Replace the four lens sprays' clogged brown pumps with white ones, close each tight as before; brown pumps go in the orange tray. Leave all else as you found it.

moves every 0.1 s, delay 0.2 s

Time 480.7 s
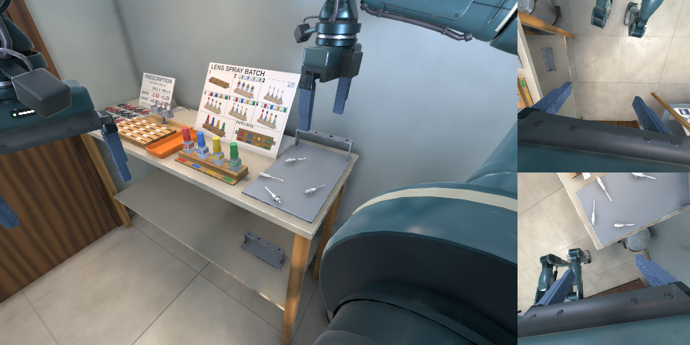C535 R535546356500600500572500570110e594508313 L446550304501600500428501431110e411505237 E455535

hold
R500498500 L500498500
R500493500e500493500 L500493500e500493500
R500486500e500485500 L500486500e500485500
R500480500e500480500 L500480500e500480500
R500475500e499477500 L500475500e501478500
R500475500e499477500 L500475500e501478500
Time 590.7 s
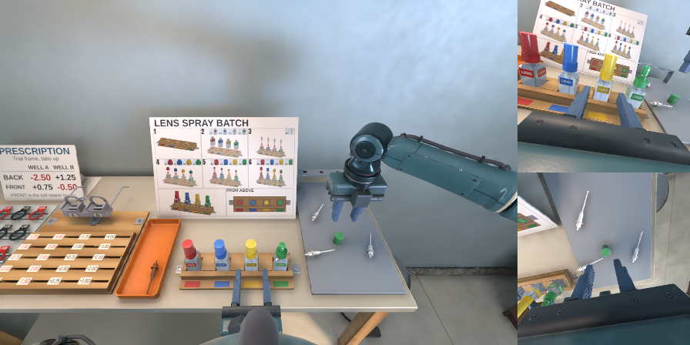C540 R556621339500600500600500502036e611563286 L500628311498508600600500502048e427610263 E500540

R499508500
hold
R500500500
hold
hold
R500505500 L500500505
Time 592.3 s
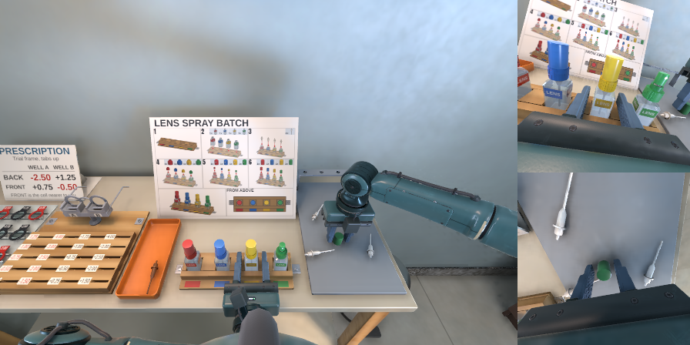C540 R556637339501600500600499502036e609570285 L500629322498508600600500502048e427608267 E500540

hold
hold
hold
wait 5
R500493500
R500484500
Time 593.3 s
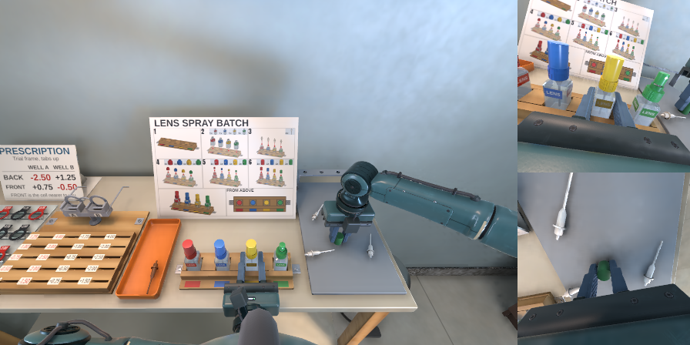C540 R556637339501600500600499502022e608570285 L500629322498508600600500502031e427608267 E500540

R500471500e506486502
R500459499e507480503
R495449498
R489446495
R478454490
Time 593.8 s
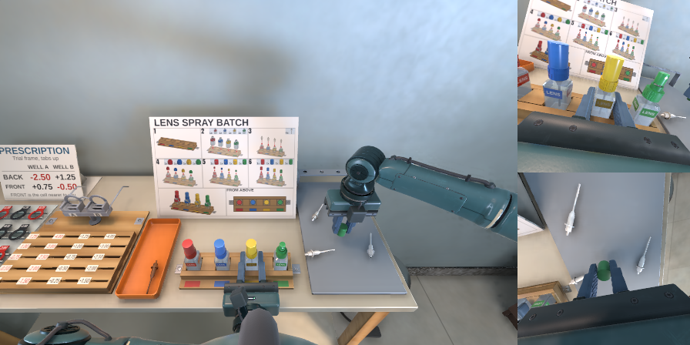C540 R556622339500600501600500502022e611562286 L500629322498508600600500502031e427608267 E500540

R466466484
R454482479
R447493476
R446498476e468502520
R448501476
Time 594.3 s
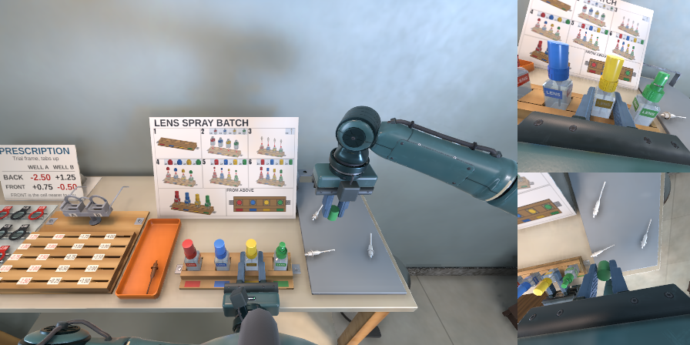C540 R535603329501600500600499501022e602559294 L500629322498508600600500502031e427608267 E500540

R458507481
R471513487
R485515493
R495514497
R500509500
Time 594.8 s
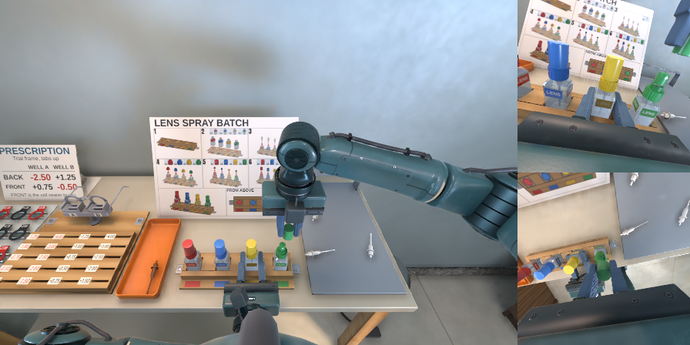C540 R515607320500600500600500502022e588563301 L500629322498508600600500502031e427608267 E500540

hold
hold
R500500500 L500500500500500500490
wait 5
R500502500
R500504501
R500507501
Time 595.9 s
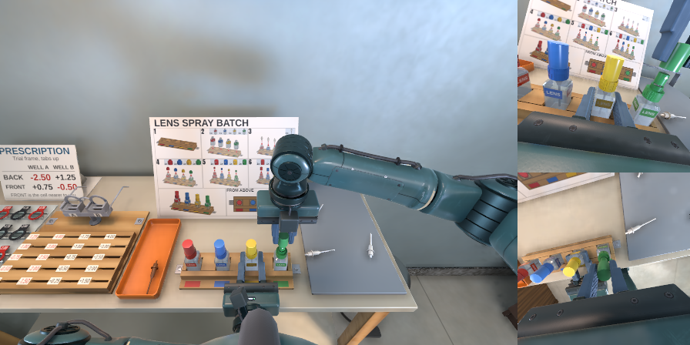C540 R515610320500600500600500502022e588564300 L500629322498508600600500502031e427608267 E500540

R500509500
R500509500
R500509500
R500509500
R500508500
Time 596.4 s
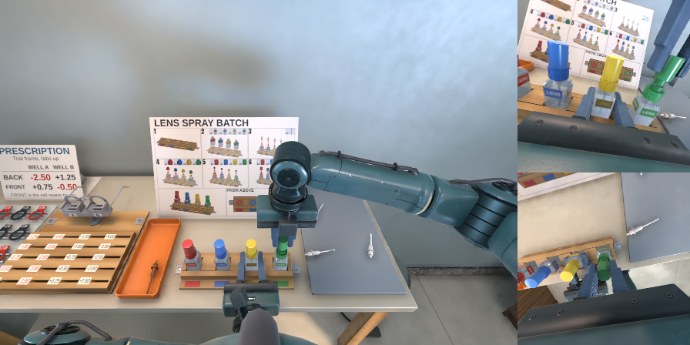C540 R515614320500600500600500502022e588566299 L500629322498508600600500502031e427608267 E500540

R500505500
hold
hold
hold
R500502500
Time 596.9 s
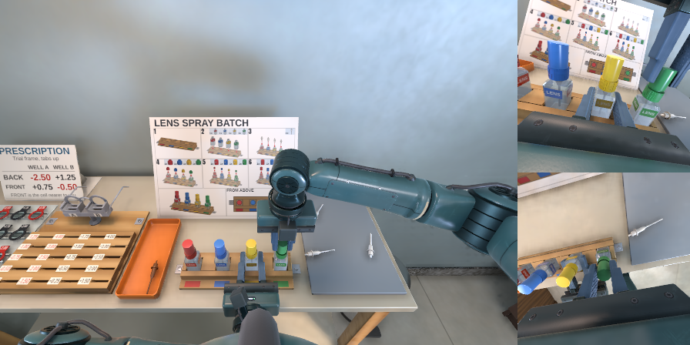C540 R515617320500600500600500502022e588567299 L500629322498508600600500502031e427608267 E500540

R500504500
R500505500
R500506499
hold
hold
R500503500
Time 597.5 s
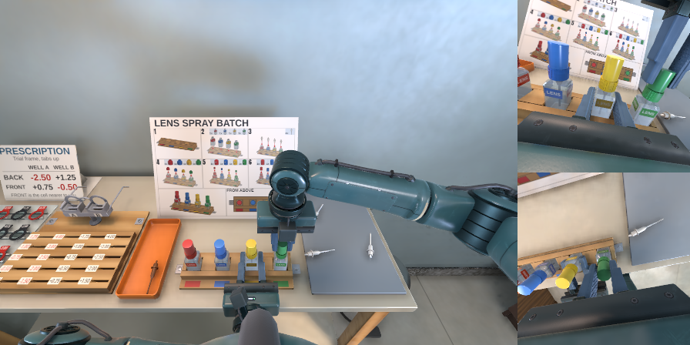C540 R515617320500600500600500502022e588568299 L500629323498508600600500502031e427608267 E500540

R500501500500500500512
R500500500
hold
hold
R500499500
R500494500
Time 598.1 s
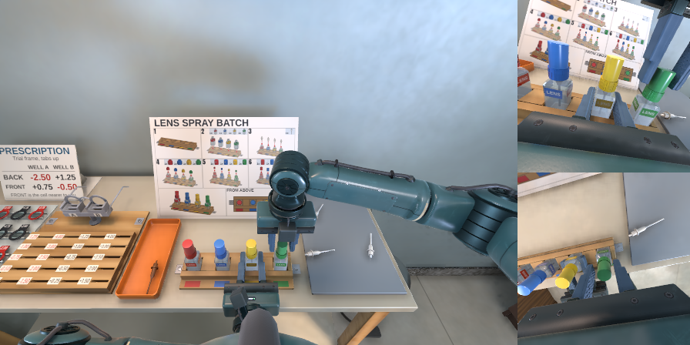C540 R515617320500600500600500502034e588567299 L500629322498508600600500502031e427608267 E500540

R500488500
R499479500
R496473500500500500503
R487476500
R478485499
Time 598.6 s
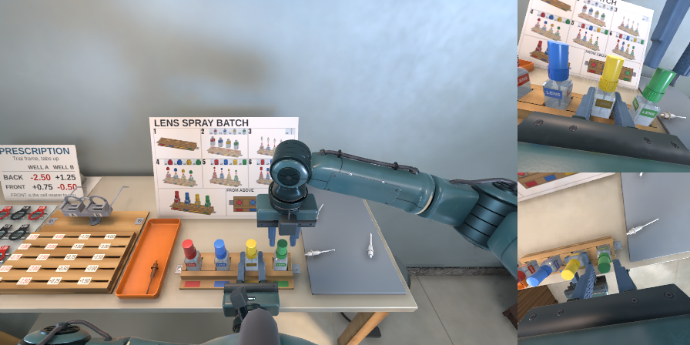C540 R514607320500600501600500502037e588564300 L500629322498508600600500502031e427608267 E500540

R470494499
R468501500e470496509
R475503500e477497506
R484502499
R492501499
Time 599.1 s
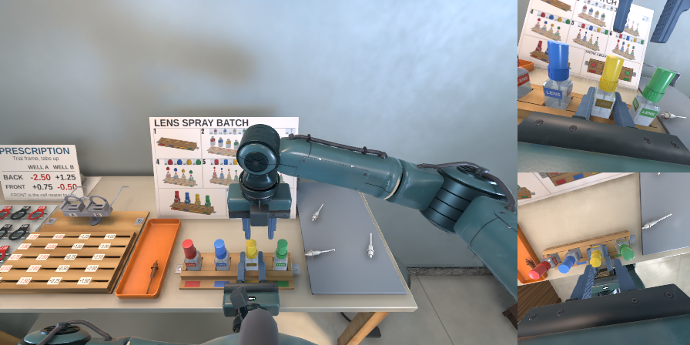C540 R499605320500600500600500502037e574561305 L500629322498508600600500502031e427608267 E500540

hold
hold
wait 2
R500506500
R500512501
R500519501
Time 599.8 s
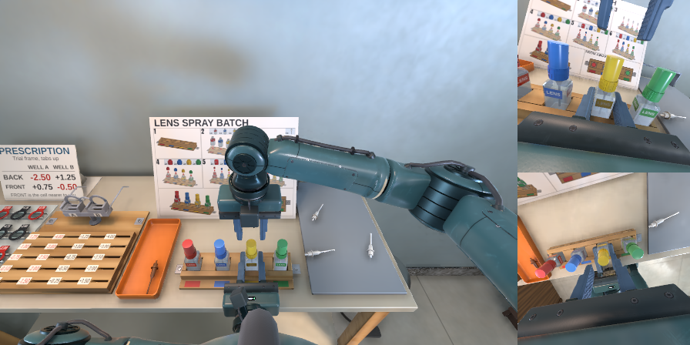C540 R498607320500600501600500502037e572562305 L500629322498508600600500502031e427608267 E500540

R500523500
R500520500
R500514501500500500500
R500507500
hold
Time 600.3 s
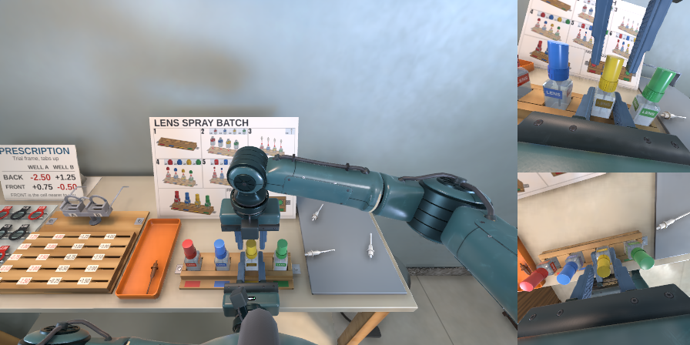C540 R498617320500600500600500502037e572567304 L500629322498508600600500502031e427608267 E500540

hold
R500500500500500500476
hold
hold
hold
R500500500
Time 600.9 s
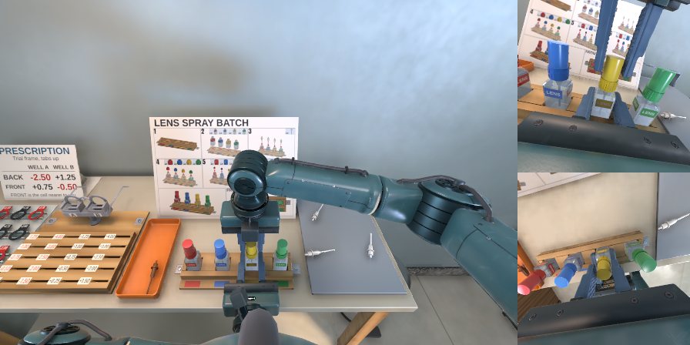C540 R498617320500600500600500502022e572567303 L500629322498508600600500502031e427608267 E500540

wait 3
R500494500
R500486500
R500474500
R501466500
R508466501
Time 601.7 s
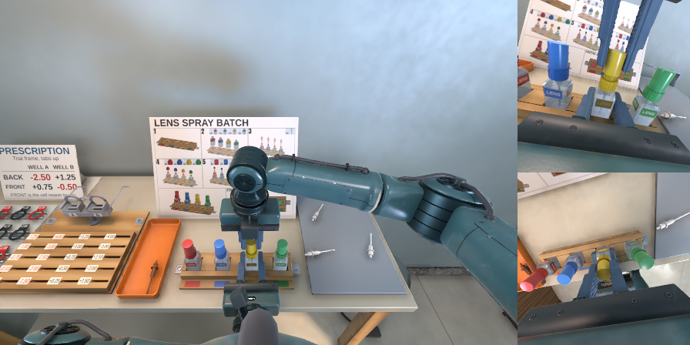C540 R498611320500600500600500502022e572565304 L500629322498508600600500502031e427608267 E500540

R518473501e518479502
R533484502e533477498
R547493503e545487490
R556499503e551498482
R561500503e554498476
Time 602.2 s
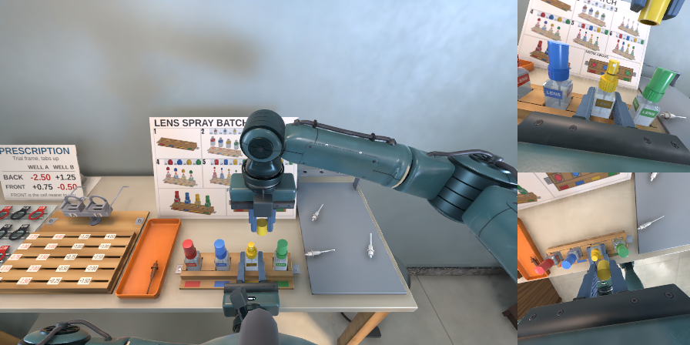C540 R509599321500600501600500502022e586555303 L500629322498508600600500502031e427608267 E500540

R562501503
R560503503
R556511503
R550521503
R535536502
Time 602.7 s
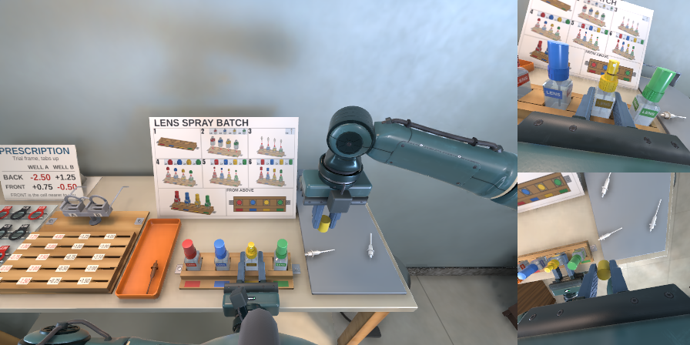C540 R542600323500600500600500502022e612555287 L500629322498508600600500502031e426608267 E500540

R522548501
R511554501
R503553501
R500544500
R500532500
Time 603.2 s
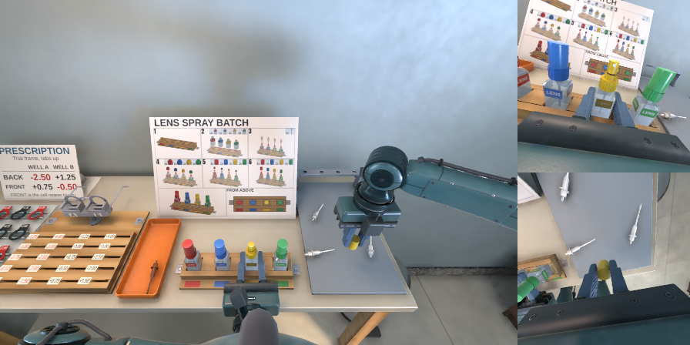C540 R557624324500600499600500502022e617564279 L500629322498508600600500502031e426608267 E500540

R500520500
R499513499
R500505500
R500501500
hold
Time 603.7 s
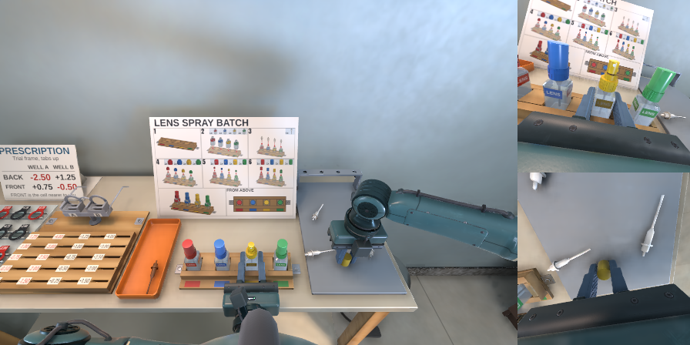C540 R556637323500600500600500502022e616568278 L500629322498508600600500502031e427608267 E500540

hold
R500501500500500500511
hold
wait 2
R500496500
R500490500
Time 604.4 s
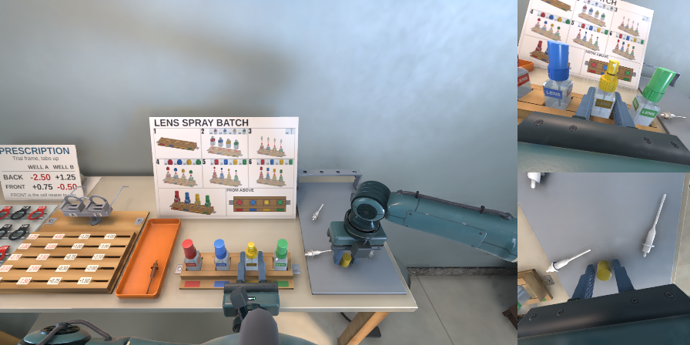C540 R556637323500600500600500502033e616568278 L500629322498508600600500502031e427608267 E500540

R500478501
R500464500
R497452500
R492446500
R483450499499500500494e493482515
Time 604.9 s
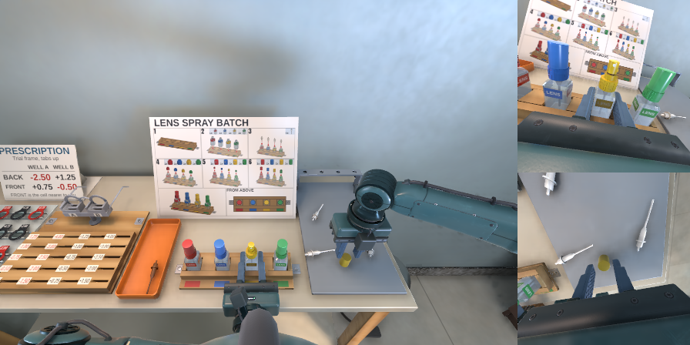C540 R556622324500600500600500502033e618563279 L500629322498508600600500502031e426608267 E500540

R470461498
R456474498
R445487497
R439496497
R438499497
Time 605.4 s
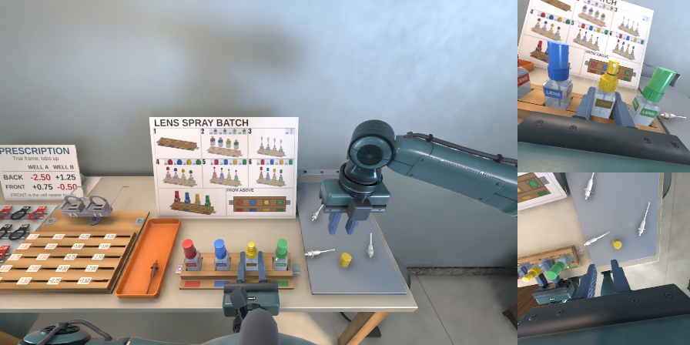C540 R540603323500600500600500502027e606558292 L500629322498508600600500502031e427608267 E500540

R439500496e448501525
R441501496e449499520
R448504497
R462511498
R477519499
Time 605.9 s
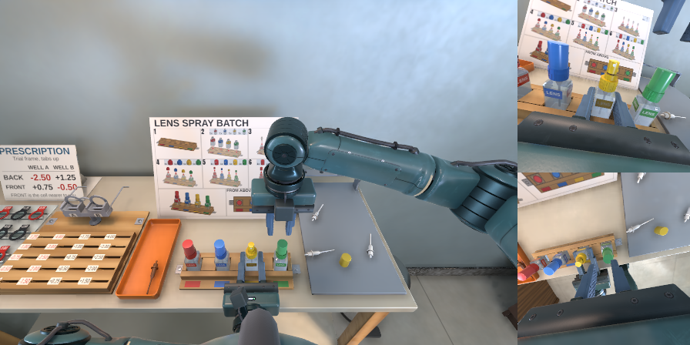C540 R506603320500600499600500502027e578560305 L500629322498508600600500502031e427608267 E500540

R490527499
R498527499
R500520500
R500511500500500500480
hold
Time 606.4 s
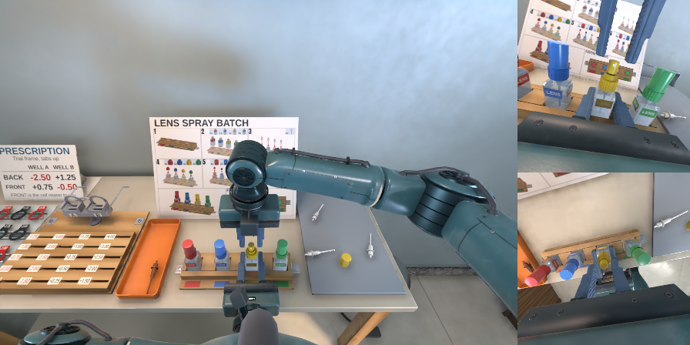C540 R498615320500600500600500502027e572566304 L500629322498508600600500502031e427608267 E500540

hold
hold
hold
hold
hold
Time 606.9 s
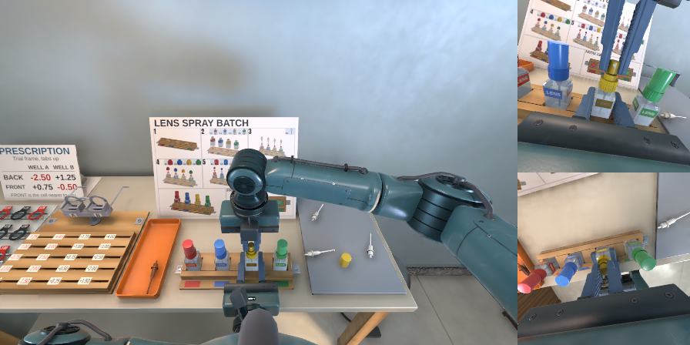C540 R498616320500600500600500502013e572566304 L500629322498508600600500502031e427608267 E500540

hold
R500494500
R500487500
R501476501
R504471502
R514476506500500500500
R525484511
R538492516e534491494
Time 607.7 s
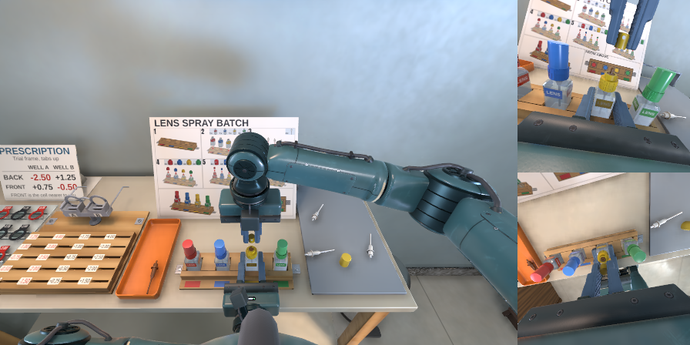C540 R499606320500600500600500502013e575561305 L500629322498508600600500502031e427608267 E500540

R548498520
R553501522500500500500
R553504522
R549511521
R543521519
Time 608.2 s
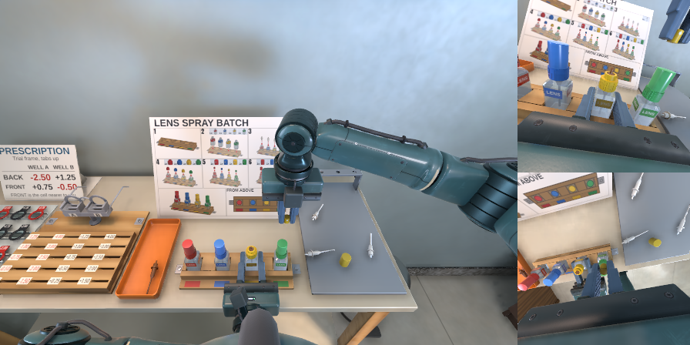C540 R524603331500600500600500502013e595558299 L500629322498508600600500502031e426608267 E500540

R532535514
R519545508
R509551504e502516493
R502551501
R499540500
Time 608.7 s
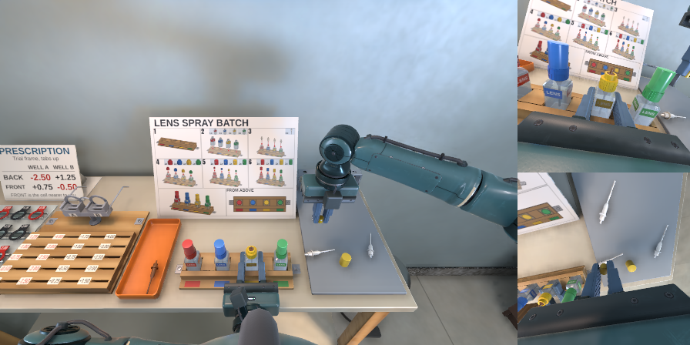C540 R541621338500600499600500502013e602565293 L500629322498508600600500502031e426608267 E500540

R500529499
R500519500
R500512500
hold
R500502500
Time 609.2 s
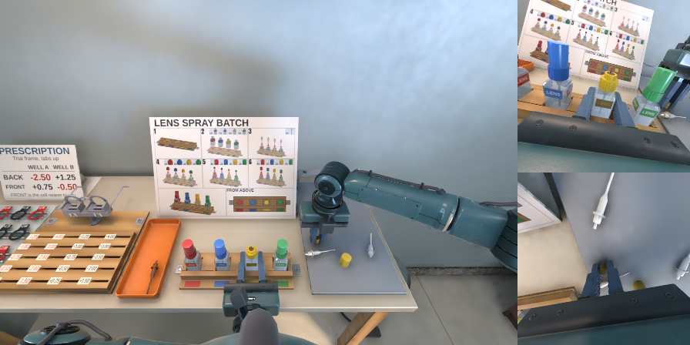C540 R541639339500600500600500502013e600571291 L500629322498508600600500502031e427608267 E500540

hold
hold
R500500500
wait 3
R500500500500500500511
hold
hold
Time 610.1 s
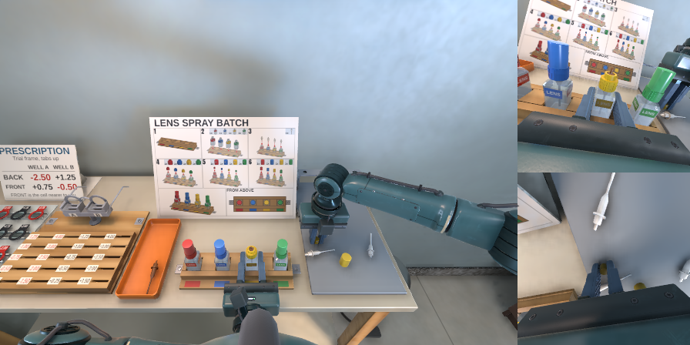C540 R541639339500600500600500502022e600571291 L500629322498508600600500502031e427608267 E500540

hold
R500498500
R500493500
R500483500500501500500
R499468500500503500500
R499455500500507500500
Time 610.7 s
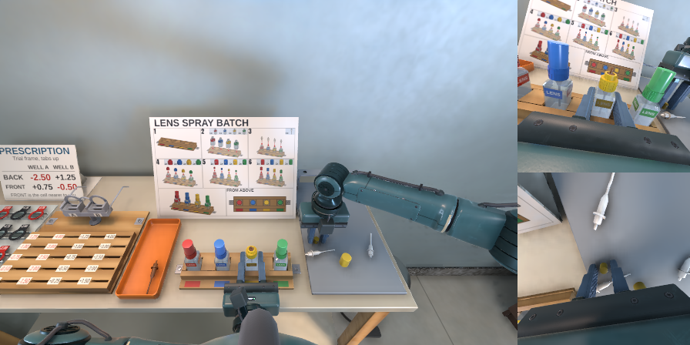C540 R541635338500600500600500501024e600570291 L500629322498508600600500502031e427608267 E500540

R496446498500516500500
R490446495500524500514
R479455491500528500500e491484511
R466467486499529499500
R454481481499528499500
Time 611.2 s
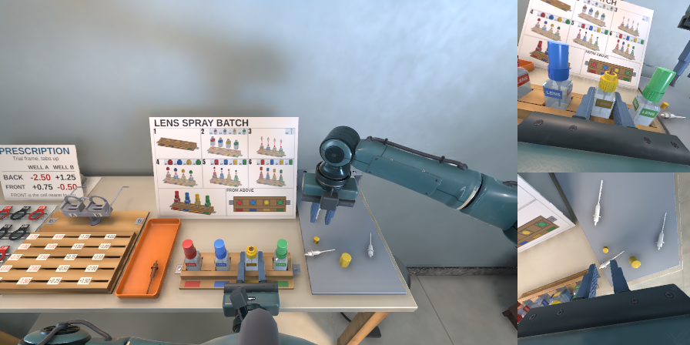C540 R536608336500600501594501467024e600561295 L500629322498508600600500502031e426608267 E500540

R446492478500528500500
R443498476500527500500e459503516
R446501477500525500500e460495515
R455504481500523500500e464496511
R468511486499521500500
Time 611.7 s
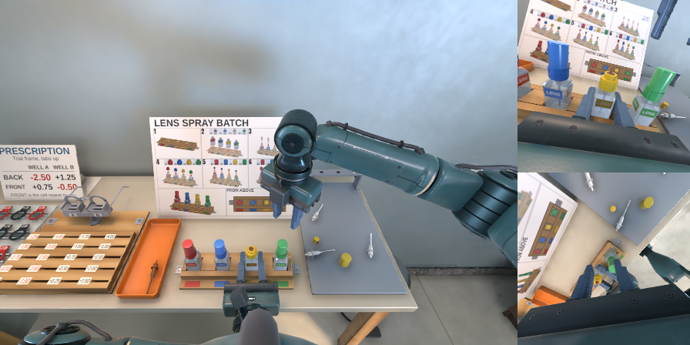C540 R508603324500600501566500425038e581560304 L500629322498508600600500502031e427608267 E500540

R481524491499519500500
R491534496500516500500
R497536499500514500500
R499530500500511500500
R500521499500506500500
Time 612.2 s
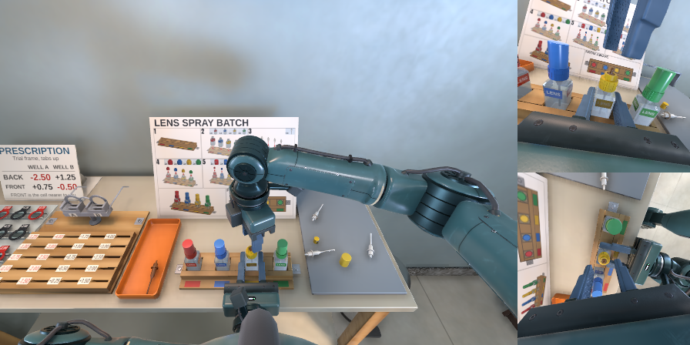C540 R498616320500600500537500407038e572567304 L500629322498508600600500502031e427608267 E500540

R500512500501502500478
hold
R500501500
R500500500500500501500
hold
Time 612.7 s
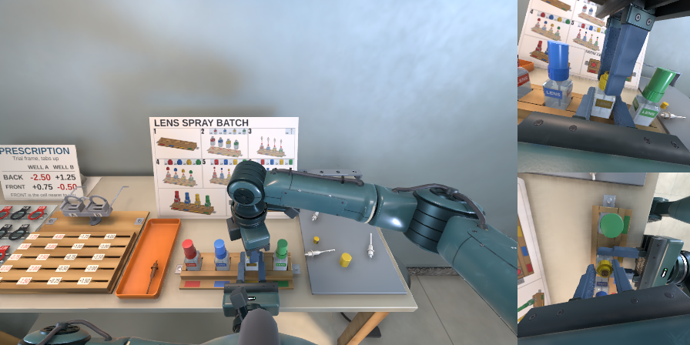C540 R498622320501600500532500405025e572571302 L499629323498509600600500502031e427608267 E500540

hold
hold
hold
R500500501500477500500
R500500501500455501500e501489504
R500500500500447501500
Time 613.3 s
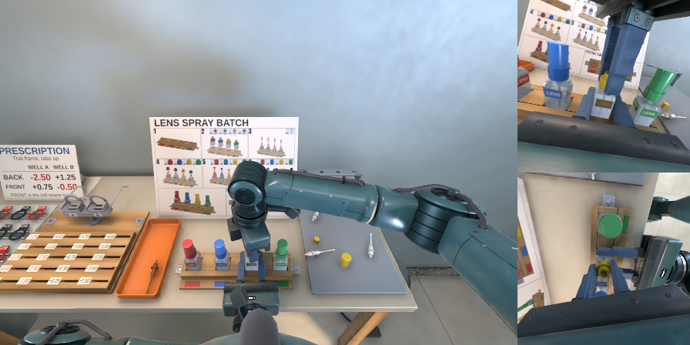C540 R498622320500600500553500415024e572570303 L500629323498509600600500502031e427608267 E500540

R500500500500446501500
R500500500500446501500
R500500500499447501500e500488504
R500500500499447501500
R500500500500446501500
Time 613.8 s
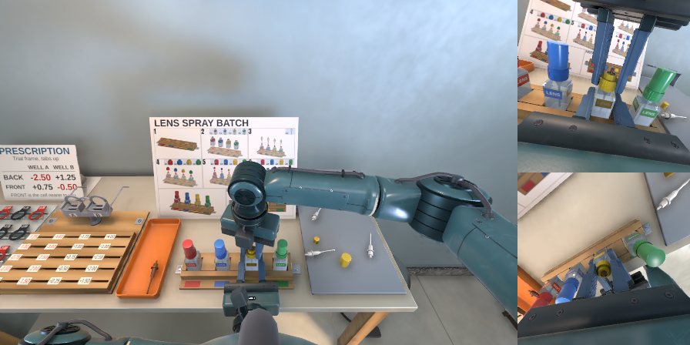C540 R498623320500600500600500490024e572564305 L500629323498509600600500502031e427608267 E500540

R500500500500446501500
R500500500499447501500e501492502
R500500500499447501500
R500500500499447501500
R500500500499446502500e500492502
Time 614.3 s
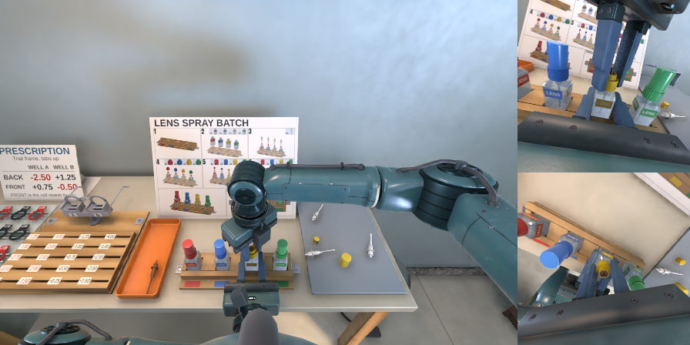C540 R498622320501600500560499580024e572560306 L500629323498509600600500502031e427608267 E500540

R500500500499447502500
R500499500500447501500
R500499500500447501500
R500499501499447501500e497492502
R500499501499447501500
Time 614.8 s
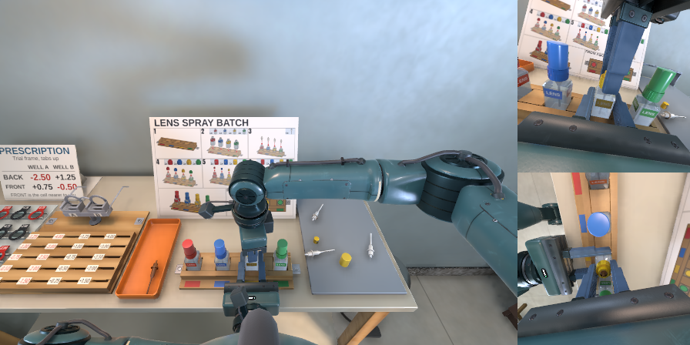C540 R498622320500600500463500593024e572556307 L500629322498509600600500502031e427608267 E500540

R500499500500447501500
R500499500500446501500
R500499501500447501500e500493501
R499500501500449501500
R500500501500458501500
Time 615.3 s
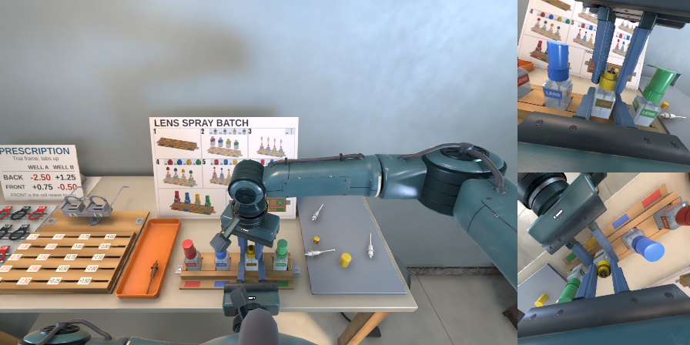C540 R498622320500600500401500517024e572553307 L500629323498509600600500502031e427608267 E500540

R500499501500470501510
R500500501500484501509
R499500500
hold
R500500499500504500500
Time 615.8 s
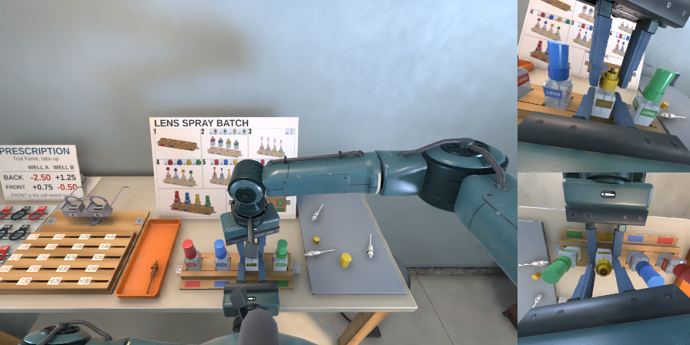C540 R498622320500600500405500469033e571552307 L500629322498508600600500502031e427608267 E500540

R500500500500523500500e501499500
R500500500500543500500
R500500500500552499500
R501500500500554499500
R500500500500553499500
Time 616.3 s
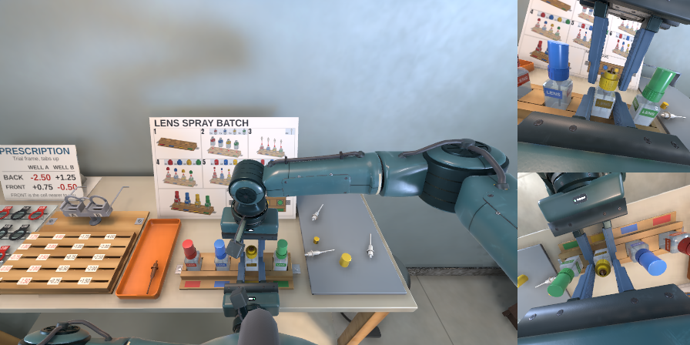C540 R498622320500600500403500523033e572553307 L500629322498508600600500502031e427608267 E500540

R500501500499553499500e499502500
R500501500500553499500
R500500500500553499500
R500500500500553499500
R500500500500554499500
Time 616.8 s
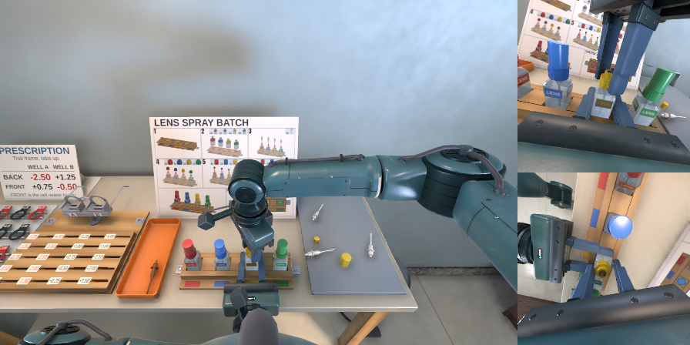C540 R498622320500600500469500595033e572556307 L500629322498508600600500502031e427608267 E500540

R500500500500553499500
R500500500500553499500
R500500500500554499500e500504499
R500500500500553499500
R500500500500553499500
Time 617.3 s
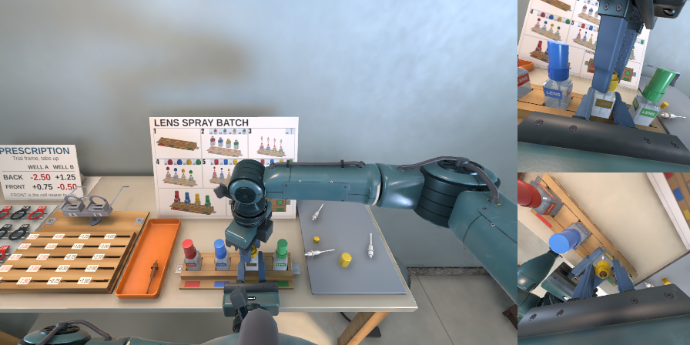C540 R498622320500600500565500576033e572560306 L500629322498508600600500502031e426608267 E500540

R500500500500554499500
R500500500500554500500
R500500500500553500500e501507498
R500501500500553499500
R500500500500553499500
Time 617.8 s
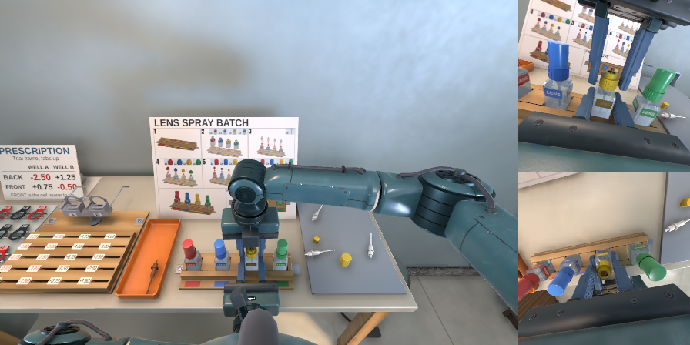C540 R498622320500600500599500484033e573564305 L500629322498508600600500502031e427608267 E500540

R500500499500553499500
R501500500500552499500
R500501500500542499500e499505498
R500500500500530499500
R500500500500515500500
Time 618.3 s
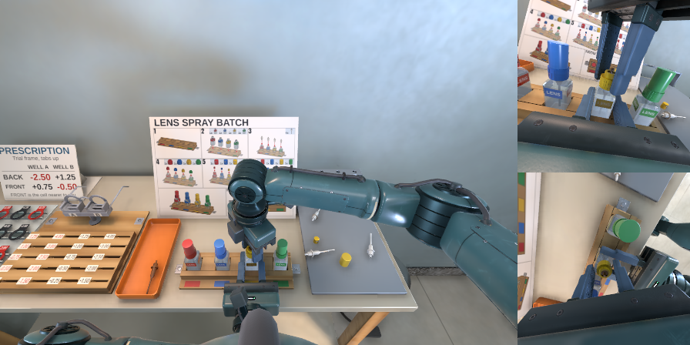C540 R498622320500600500544500410033e572569303 L500629322498508600600500502031e426608267 E500540

R500500500500505500500
hold
R500500500500499500483
hold
hold
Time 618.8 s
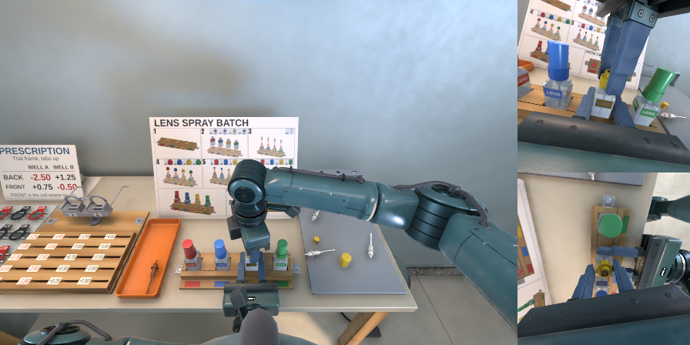C540 R498622320500600500532500405032e572569303 L500629322498508600600500502031e427608267 E500540

hold
hold
hold
R500500501500478500500
R500500501500455501500
R500500500500447501500
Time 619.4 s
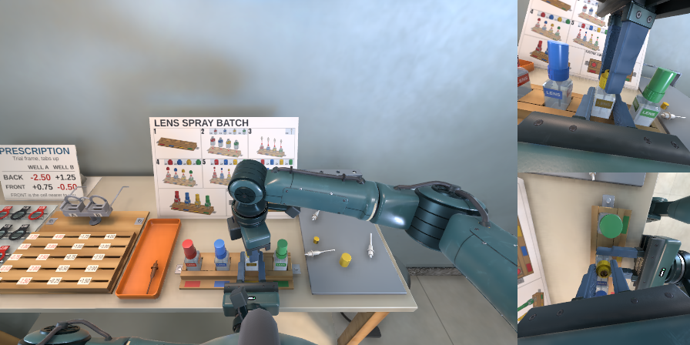C540 R498622320500600499553499415025e572569303 L500629323498509600600500502031e427608267 E500540

R500500500501446501500e501488504
R499500500500447501500
R500500500500448501500
R500500500500447501500
R500499500500446501500e501489503
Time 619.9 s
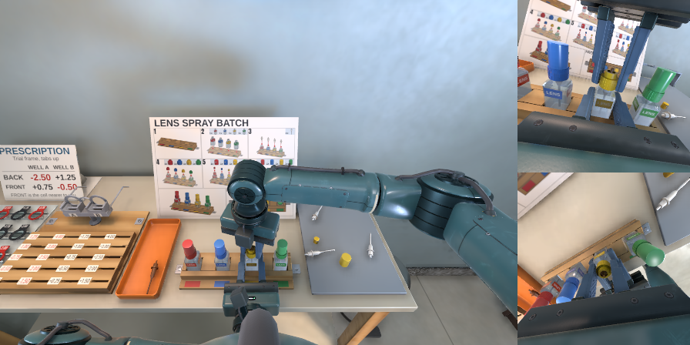C540 R498622320500600500600500490025e572564305 L500629323498508600600500502031e427608267 E500540

R500499500499446501500
R500499500499447501500
R500499500500447501500
R500500500500447501500e500491502
R500500501500446501500
